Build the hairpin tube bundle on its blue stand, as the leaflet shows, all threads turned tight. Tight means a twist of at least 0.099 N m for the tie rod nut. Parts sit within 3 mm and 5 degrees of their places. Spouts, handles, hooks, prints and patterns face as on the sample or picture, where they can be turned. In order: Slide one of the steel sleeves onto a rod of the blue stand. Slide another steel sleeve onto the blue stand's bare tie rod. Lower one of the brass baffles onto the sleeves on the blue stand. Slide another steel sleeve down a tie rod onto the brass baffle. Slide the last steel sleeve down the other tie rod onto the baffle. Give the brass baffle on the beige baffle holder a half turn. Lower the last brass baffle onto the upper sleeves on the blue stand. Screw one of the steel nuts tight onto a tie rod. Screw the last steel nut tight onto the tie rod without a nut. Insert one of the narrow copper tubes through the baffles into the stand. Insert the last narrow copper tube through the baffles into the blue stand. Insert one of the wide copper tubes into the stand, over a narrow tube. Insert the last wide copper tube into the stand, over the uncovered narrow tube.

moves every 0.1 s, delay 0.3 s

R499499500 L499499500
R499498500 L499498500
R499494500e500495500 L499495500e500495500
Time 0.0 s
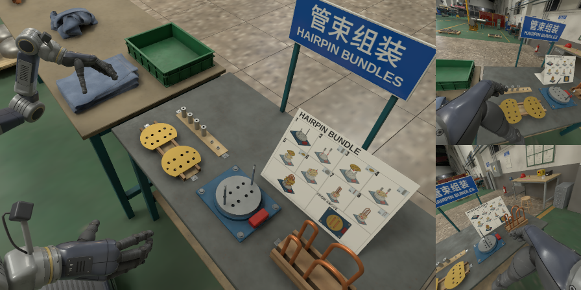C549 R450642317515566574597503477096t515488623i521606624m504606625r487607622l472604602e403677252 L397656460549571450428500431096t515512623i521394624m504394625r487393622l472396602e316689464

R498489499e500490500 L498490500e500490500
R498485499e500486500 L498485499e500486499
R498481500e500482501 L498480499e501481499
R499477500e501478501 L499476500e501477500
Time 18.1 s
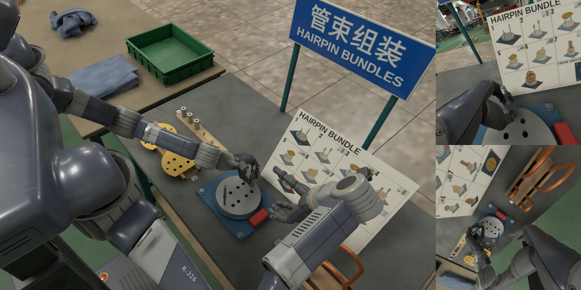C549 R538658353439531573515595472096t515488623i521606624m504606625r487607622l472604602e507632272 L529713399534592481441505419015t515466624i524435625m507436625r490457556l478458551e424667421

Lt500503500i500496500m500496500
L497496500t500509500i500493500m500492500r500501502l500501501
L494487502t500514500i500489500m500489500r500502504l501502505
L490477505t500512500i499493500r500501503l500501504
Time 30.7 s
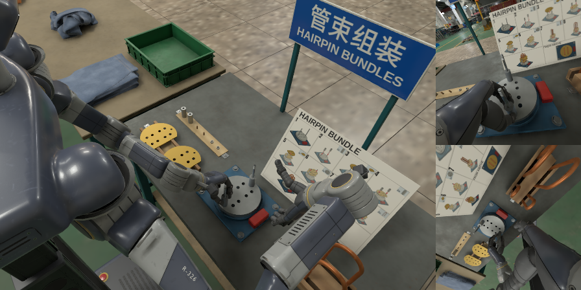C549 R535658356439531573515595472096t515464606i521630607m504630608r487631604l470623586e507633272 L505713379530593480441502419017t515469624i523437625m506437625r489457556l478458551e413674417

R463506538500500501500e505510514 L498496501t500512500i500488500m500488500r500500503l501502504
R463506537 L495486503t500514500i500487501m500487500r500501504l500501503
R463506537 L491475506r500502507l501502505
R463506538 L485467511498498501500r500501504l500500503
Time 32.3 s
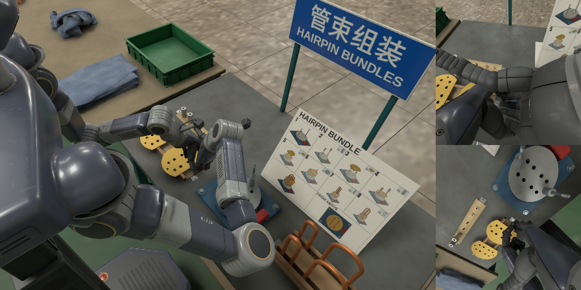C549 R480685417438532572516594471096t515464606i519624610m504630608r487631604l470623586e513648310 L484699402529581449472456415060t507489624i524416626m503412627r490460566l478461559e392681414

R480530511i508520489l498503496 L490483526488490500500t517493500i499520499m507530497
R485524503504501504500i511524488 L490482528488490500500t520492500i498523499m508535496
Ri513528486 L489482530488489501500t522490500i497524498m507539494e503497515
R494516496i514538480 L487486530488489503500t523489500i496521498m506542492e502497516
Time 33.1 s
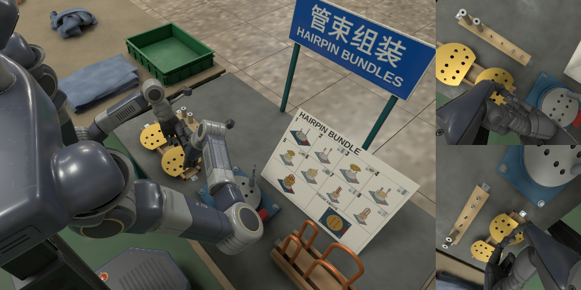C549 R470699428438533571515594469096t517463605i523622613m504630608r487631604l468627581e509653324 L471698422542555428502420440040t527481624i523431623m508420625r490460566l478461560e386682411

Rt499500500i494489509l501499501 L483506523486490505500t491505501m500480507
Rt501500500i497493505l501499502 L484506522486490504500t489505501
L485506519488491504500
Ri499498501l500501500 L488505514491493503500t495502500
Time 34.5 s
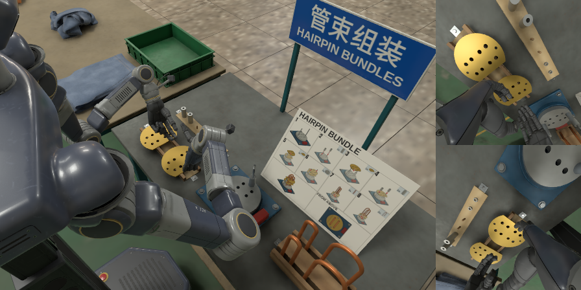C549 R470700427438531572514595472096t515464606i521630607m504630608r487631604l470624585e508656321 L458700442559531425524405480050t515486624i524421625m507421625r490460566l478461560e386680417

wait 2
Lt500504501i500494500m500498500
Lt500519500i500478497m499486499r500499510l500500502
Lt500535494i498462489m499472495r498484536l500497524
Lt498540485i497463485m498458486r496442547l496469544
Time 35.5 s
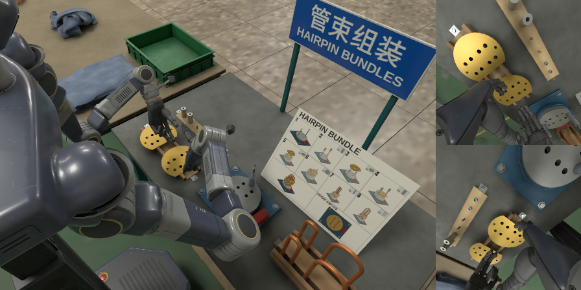C549 R470700427438531572514595472096t515464606i521630607m504630608r487631604l470624585e508656321 L458701442559531425524405480096t514520620i522384616m506391620r488442606l478456588e386680417

Lr500494496l500492492
R499505499 L500505499
R500513500 L500513500t500500499l500499499
R500519500e496504502 L499518500
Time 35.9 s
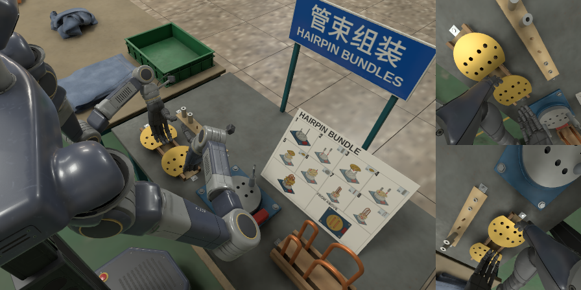C549 R470700427438531572514595472096t515464606i521630607m504630608r487631604l470624585e508656321 L458701442559531425524405480096t515536607i521371607m504370608r487374607l469378587e386680417

R501521500500500499500 L499520501
R501518501 L500518501500500501500
R500513500 L500513500
R498506501 L501506498
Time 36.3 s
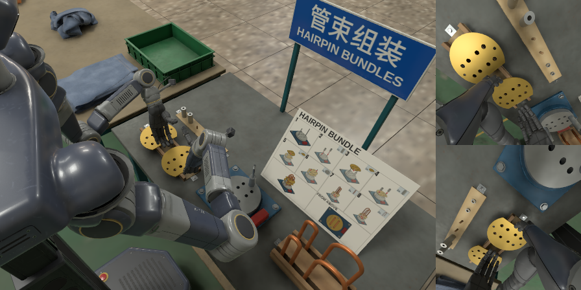C549 R470705427438531572514595472096t515464606i521630607m504630608r487631604l470624585e507657321 L458705442558531425524405480096t515536606i521371607m504370608r487369604l469375584e385680416

R496502503 L502503495
R495500505 L503501494m500497498
R495499505 L503500494m500498499
R496499504 L503500495
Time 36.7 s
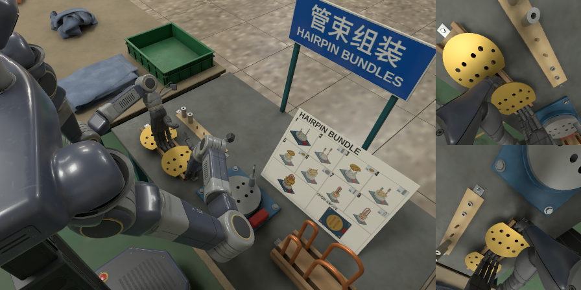C549 R471711428438531572514595472096t515464606i521630607m504630608r487631604l470624585e505659322 L459711442558531425525405480096t515536606i521371607m504372609r487369604l469375583e385680416

R498498502 L502499496
R498493500 L500493497
R498486500i501499501 L500486498
R499481499i501498501r500498501e507493500 L500481498m500502501r501502501
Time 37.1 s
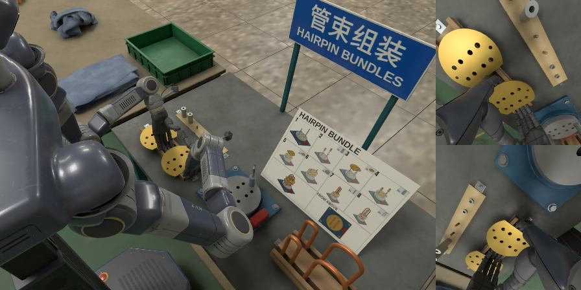C549 R469712430438531572515595471096t515464606i521630606m504631608r487632604l470624585e504659324 L460712440558531425525405480096t515536606i521370607m504368607r487369604l469375583e386681415

R500479498m500498501e508491500 L501479497
R504473495i500498502r500497502e509490496 L505474494i499502501r501502502
R510466491i500498502e510488492 L510467490m500502501r500502502
R514461488e512486489 L515462486i499502502
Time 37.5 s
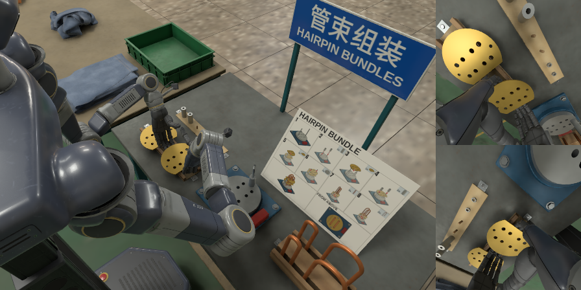C549 R469707431439531572515595471096t515464606i521631606m504631608r487632603l470624585e506657325 L461707440558531425525405480096t515536606i521369606m504368607r487368603l469375583e386681415

R517459486i500497502e512485487 L518460485i500502502r500503502
R521462484e511486485 L522463483i500503502m500502501
R526466482r500497502e510487482 L527468480
R531473480e507489479 L532475478
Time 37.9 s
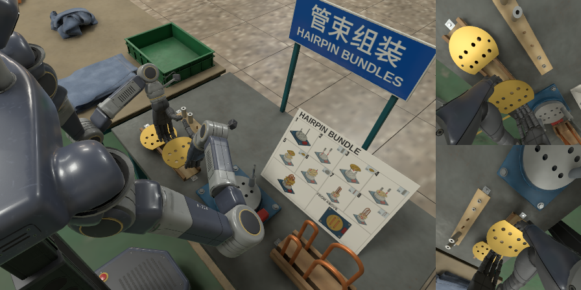C549 R473694427439532572515595471096t515464606i521631607m504631608r487631604l470624585e511652321 L465694437558532425525405480096t515536606i521369606m504369608r487368604l469375583e388679419

R535479478e505490478 L536481477m500501501
R537484477e503492478 L537485476
R537488476e501494479 L538488475
R536490474r500497502e500495479 L537491474
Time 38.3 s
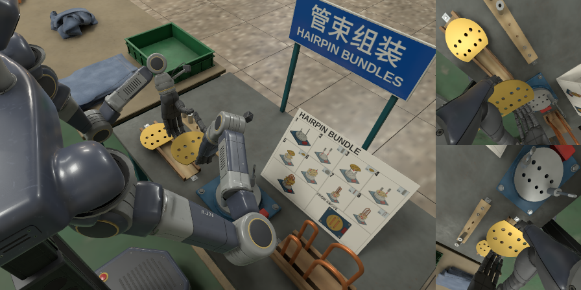C549 R485680420439532572515595471096t515464606i521630607m504630608r488631604l470624585e515646313 L477680429558532425525405480096t515536606i521370607m504370608r487369605l469375583e396676426

R535493472e499495479 L535494472
R534496470e497496479 L533496470i499503502m500499499
R531498469e496497480 L531498469500500499500
R529499470e496498482 L529501469r500502501
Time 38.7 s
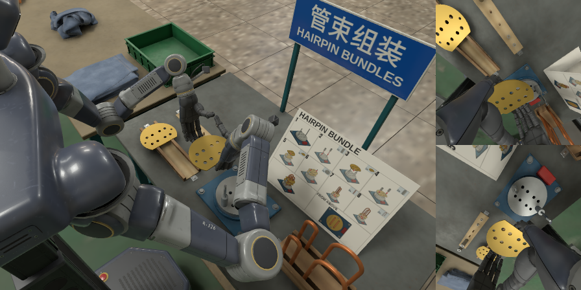C549 R501675409439532572515595471096t515464606i521630607m504630608r488631604l470624585e516643304 L494675418558532425525405480096t515536606i521370607m504371609r487369605l469375583e407671430

R526500471e496499485 L526501471
R520500477e497498489 L520500477
R513500485e499497493 L513500484
R506499493i499497501r500497502 L506500492i500502502r501502501
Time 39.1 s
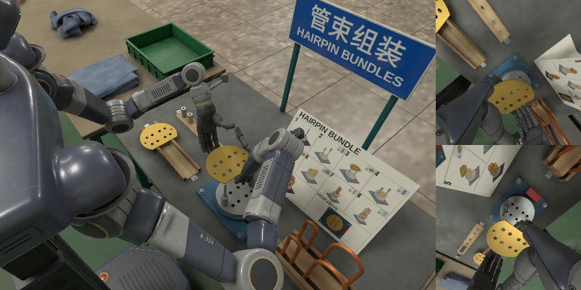C549 R516674396439531572515595471096t515464606i521630607m504630608r488631604l470624585e514642294 L508674405557531424525405480096t515536606i521370607m504370608r487369605l469375583e417667428

R500499498
L498498500
Rr500498502
Ri500499502m500500499 Lr500501501
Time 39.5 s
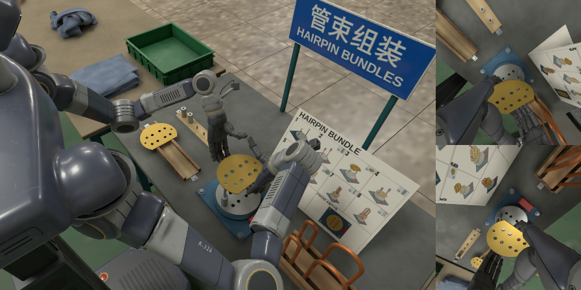C549 R524675388438531572515595471096t515464606i521629607m504630608r488631604l470624585e513641290 L516675398558531425525405480096t515536606i521370607m504370608r487370605l469375583e422665427

hold
Ri500499501
Rm500500501
R497500502m500500501 L498501500499500500500
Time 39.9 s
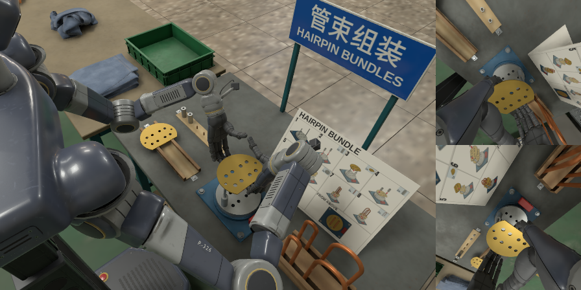C549 R524675388438531572515595472096t515464606i521629607m504630608r487631605l470624585e513641290 L516675398558531425525405480096t515536606i521370607m504370608r488369604l469375583e422665427

R497502502499500500500 L497504501498500500500
R497502502 L498503501
L498501501
Li500503501
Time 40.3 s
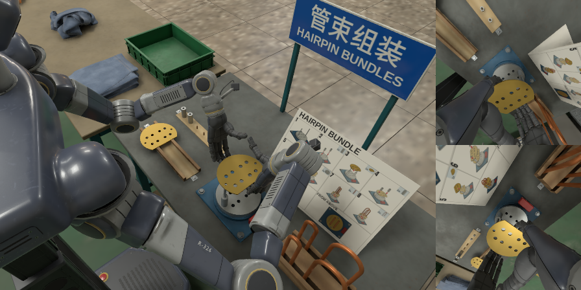C549 R524675389438531572515595471096t515464606i521630607m504631608r487631605l470624585e513641290 L516676398558531424525405480096t515536606i521370607m504370608r488369604l469375583e422665427

hold
Ri501498501
Lr499502501
R498499500
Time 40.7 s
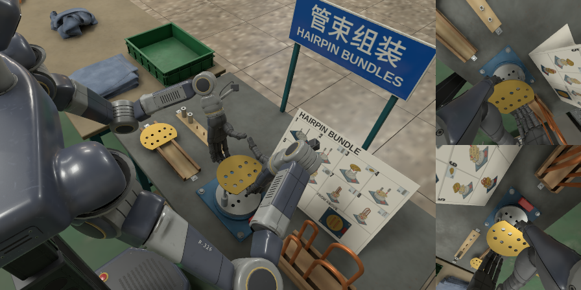C549 R523676389438532572515595471096t515464606i521630607m504631608r487631605l470624585e513641291 L515676398558530424525405481096t515536606i521371607m504370608r488369604l469375583e421666426

R498501500500501501500i500499501 L499501499
R498504500 L499503499499501501500
R498505500i500499501r500497501 L499504499i499501501
R498504500 L499504500i499501502r500501501
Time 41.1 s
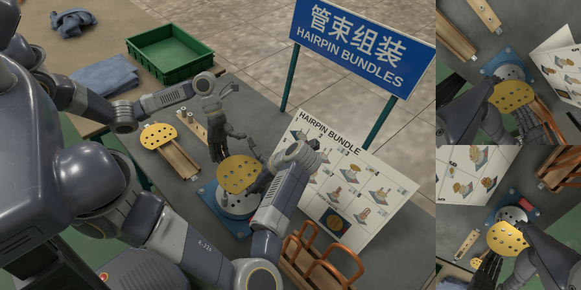C549 R523676389438532572514595471096t515464606i521629607m504631608r488631605l470624585e513641291 L515676398558530424525405481096t515536606i521371607m504370608r487370604l469375583e421666426

hold
L498500500
R497499501
hold
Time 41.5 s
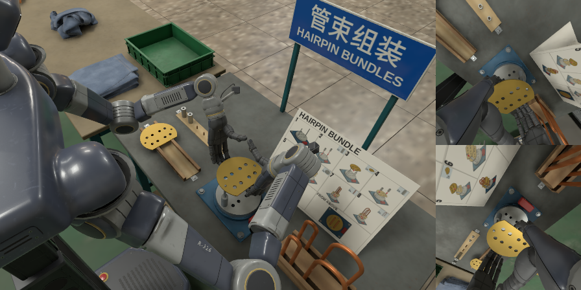C549 R523678389439531573514595471096t515464606i521630607m504631608r488630604l470624585e512643291 L516679398557530423526405482096t515536606i521370607m504370608r487369604l469375583e421666426

hold
R498506500 L498506499
R497515500i499499501r500498502 L498515499501500499500i500503502
R497520500500501499500 L498521499r501501501e494504500
R498522499 L498522499
R497521499501501499500 L498520500500500499500
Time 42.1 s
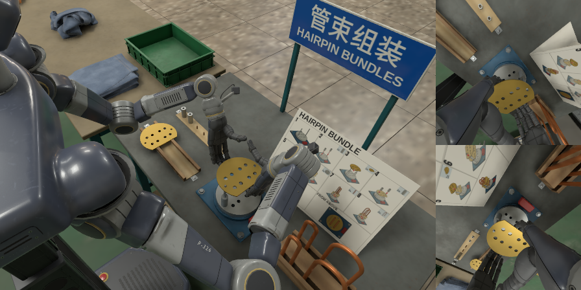C549 R523680389439531572514595471096t515464606i521630607m504631608r488631604l470624585e512643291 L515680398557530423526405482096t515536606i521370607m504370608r487369604l469375583e421666426

R498518500 L498518500501501499500r500502501
R498512500i500499501r500497502e499503502 L498513499i499502501
R498508499r500497502e501499501 L498508500
R502503495 L495503505
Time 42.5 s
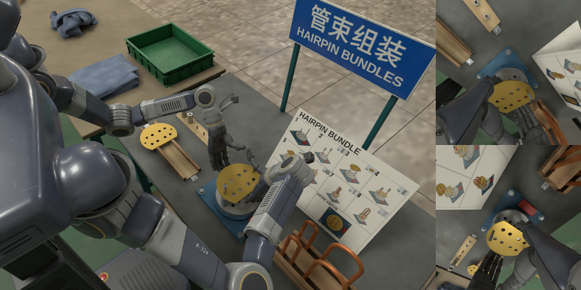C549 R523689389440531573515595472096t515464606i521630607m504631608r488631604l470624585e509648291 L515690398557530423524405480096t515536606i521371608m504370608r488369604l469375583e417669425

R506499490 L490499511
R508490484i500500499r499500500 L485490513i500501500r500499500
R508480481r500502499 L482480513i501499499r500499499
R506479484i500501499 L484479510i501498498
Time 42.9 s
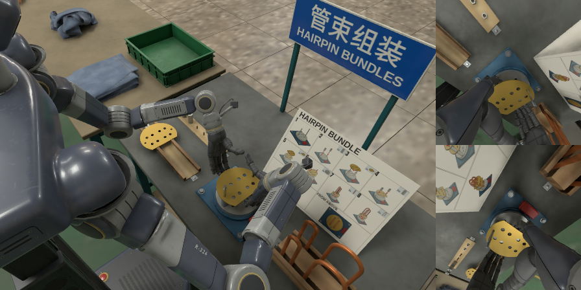C549 R524694388440531574515595472096t515464606i521629608m504631608r488629606l470624585e508649290 L515694398556531423524405480096t515536606i521371608m504370608r488370605l469375583e416670424

R503483489 L488484506i500498499
R501490494r500501499 L493490503
R499496498
L499499501
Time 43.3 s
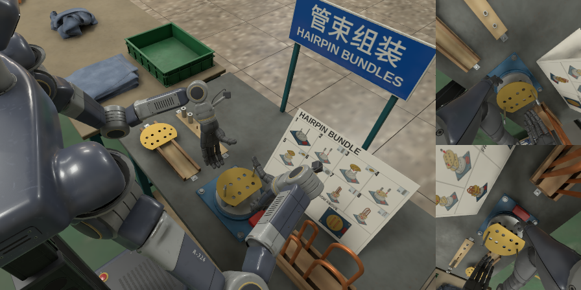C549 R527687381440531574515595471096t515464606i521629607m504631608r488630605l470624585e508646286 L508688404557531424524405479096t515536606i521371607m504370608r488370604l469375583e413671426

hold
hold
hold
R498499501
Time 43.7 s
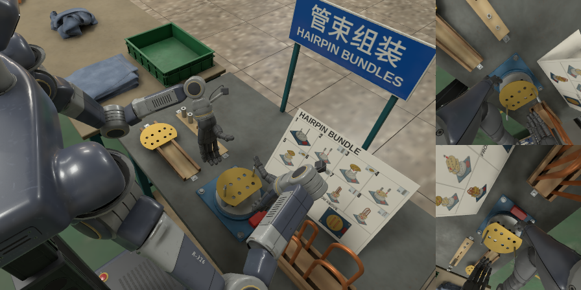C549 R528685379440531574515595471096t515464606i521630607m504631608r488631604l470624585e508645285 L507685405556531423524405480096t515536606i521370607m504370608r488370604l469375583e412671426

L498499501
R498499501
L498499501
hold
R498499500
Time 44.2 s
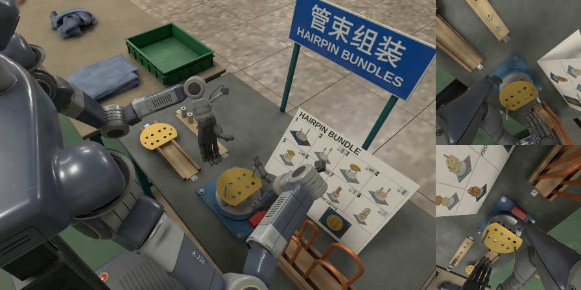C549 R528685379440531574515595471096t515464606i521630607m504631608r488631604l470624585e508646285 L507685405556531423524405480096t515536606i521370607m504370608r488370604l469375583e412671426

Li500501501
Lt500496504i501505505m500502502r500505503l500500501
Lt500489511i502512511m501509509r499531511l501513513
Lt499482514i503518514m502515513r500575496l505550521
Lt500481512i502516511m502517512r502579466l509578498
Lt502487507i501512506m501516509r504550455l507566465
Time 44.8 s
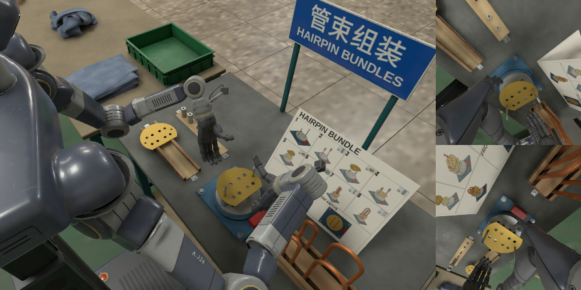C549 R528685379440531574515595471096t515464606i521630607m504631608r488631604l470624585e508646285 L507685405556531423524405480096t515534608i521373610m504371609r488374607l469376585e412671426

Lt501493503i500507503l508531460
Ll502505478
Ll500501491
R499496497 L497500503501500499500t499493502i500510502m500507500r500500496l500500495
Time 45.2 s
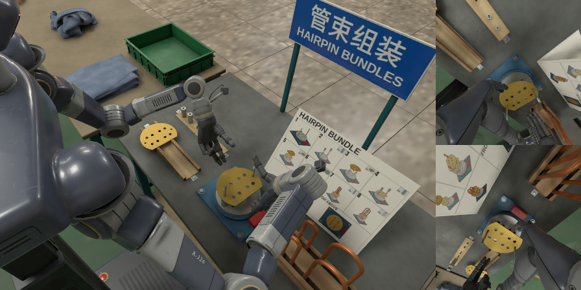C549 R528685379440531574515595471096t515464606i521630607m504631608r488631604l470624585e508646285 L507685405556531423524405480096t516514623i524392623m506391624r490459574l479459575e412671426

R502490491 L493501511505502499500t499488501i500512501m500512500
R506481483 L489503520509504499500t500489501i500513500m500512500
R509473475e501485486 L486505528513505498500t500489500i500510500m500512500
R511469471500499500500e501482485 L484506533515506497500t500490500i500512500m500512500
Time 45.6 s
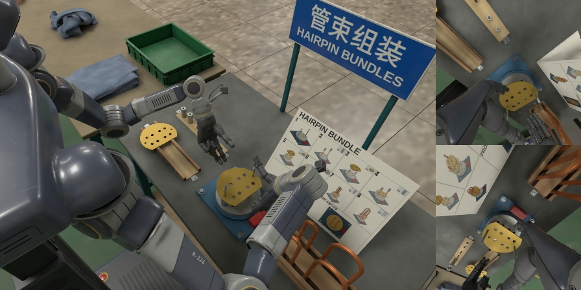C549 R528684378440531573514595471096t515464606i521630607m504631608r488631604l470624585e508645285 L506685406556532424523405478095t515509624i524400626m506398625r490460568l479461560e412671426

R511467469e501482486 L483506535516507497500t500489500i500512500m500512500
R511468470501499501500e501483488 L483506535516507498500t500489500i500509500m500510500
R510471473 L483506535516507498500t500492500m500505500
R508475478 L483506534516507498500t500497500m500503500
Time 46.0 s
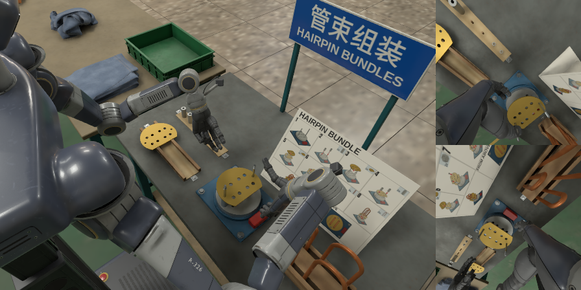C549 R533672367440532573515595471096t515464606i521630607m504631608r488631604l470624585e508640279 L500688419551545427517411458064t515494625i524416626m506414625r490460566l479461560e408671429

R505482484 L483506534516506498500t500502500m500501500e485501507
R502489490 L483506534516506497500t500497499i500503499m500504499r500500499l500500499e484501506
R500495496 L483507534517507497500t500499500i500500499m500501500r499500500l501500500e484503503
L483507534517507498500t500498500i500499500e484503500
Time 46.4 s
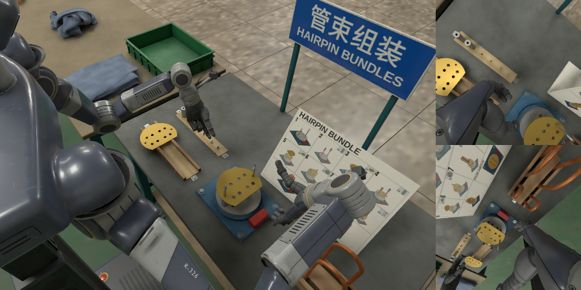C549 R538660356439531573514595472096t515464606i521630607m504631608r488631604l470624585e508633274 L493692435545561435509424436048t515485625i524423626m506422626r490460566l479461560e403671432

L483507534516506498500e484504499
L483507534516506497500e483504497
L483509533516507497500r501500500
L483510533516507497500
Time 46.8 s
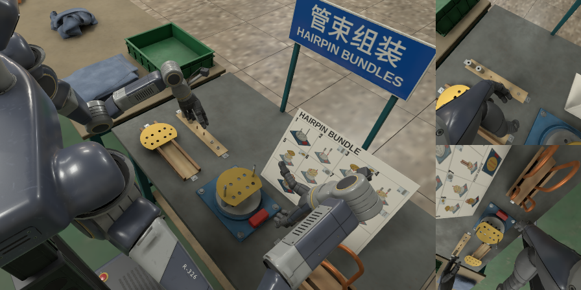C549 R538659354439530573514595472096t515464606i521630607m504631608r488631604l470624585e508632273 L486695450542574447499442418046t515484624i524423625m506423625r490460566l479461560e395672433

L483512534516506497500
L483513534516506498500
L483515533516506498500
L483516532516506497500
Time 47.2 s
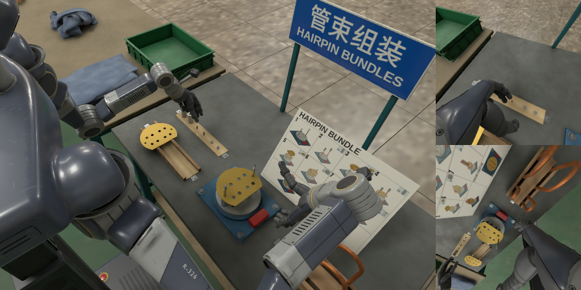C549 R538659354439530573514595472096t515464606i521630607m504631608r488631604l470624585e508632273 L479700466540583462488464407046t515484625i524422625m506423625r490460566l479461560e388675430

L483517530515506497500
L486515526513505498500e490503492
L490511519509504499500
L493506511506502499500
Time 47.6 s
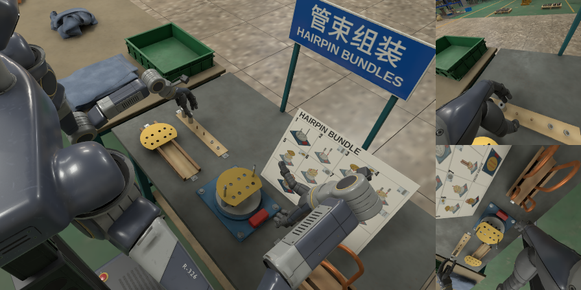C549 R538659354439530573514595472096t515464606i521630607m504631608r488631604l470624585e508632273 L472707481540589479478488403046t515484625i524422625m506423625r490460566l479461560e382678424

L497503504
hold
hold
hold
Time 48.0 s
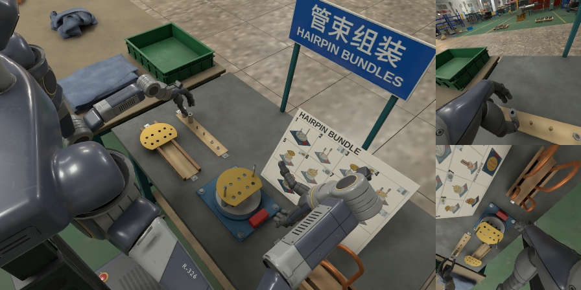C549 R538659354439530573514595472096t515464606i521630607m504631608r488631604l470624585e508632273 L468712489541591488473500404046t515484625i524422625m506423625r490460566l479461560e378679421

L499506500t500495500i500505500m500505500
L499514500
L499519500500501500500t500495500i500505500m500505500
L499519500t500496500i500505500m501505500
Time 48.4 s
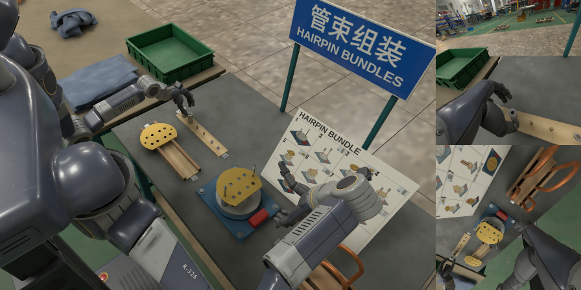C549 R538659354439530573514595472096t515464606i521630607m504631608r488631604l470624585e508632273 L468712489541590489473500404046t515484625i524423625m506423625r490460566l479461560e378679421

L499516500t500496500i500505500m501505500
L499512500t500496500i500505500m500505500
L499506500t500495500i500505500m500506500
Lt500495500i500505500m500506500
